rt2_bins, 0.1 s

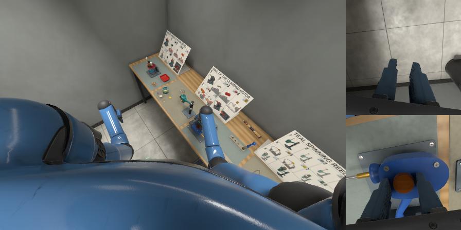R 488 -109 102, 0 0 -100, 68 74 0, 42. L 381 496 132, 0 0 -100, -50 86 0, 23. Base. Camera 94 14 936, 47 10 -88, 21 -98 0

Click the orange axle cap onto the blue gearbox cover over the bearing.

0 126 124 137 128 128 128 33 128 128 128 128 128 128 192 128 128 128
